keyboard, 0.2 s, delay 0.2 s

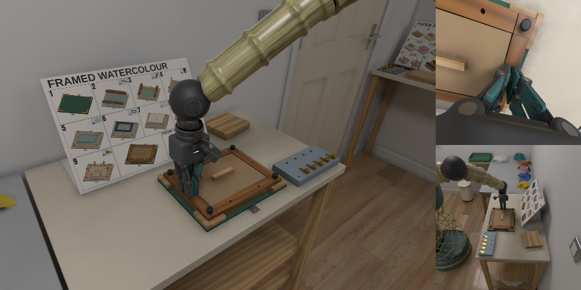R -49 469 561, -2 100 0, -78 -1 -63, 6. Camera 1316, 3 52 85, 100 -5 0

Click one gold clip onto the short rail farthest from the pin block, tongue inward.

> r7 z17
